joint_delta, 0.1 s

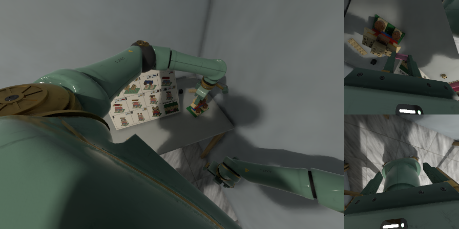R joints 78 8 -136 94 -133 54 -90, 322 -70 709, 0 0 -100, 0 -100 0, 110. L joints 85 29 -97 75 110 -102 -4, 542 217 910, -3 18 -98, -100 -9 1, 31. Torso joints 361. Base. Head 40 54. Camera 114 47 1388, 44 37 -81, 64 -77 0

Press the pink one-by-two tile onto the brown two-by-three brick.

L494455523418478499369490 E500500
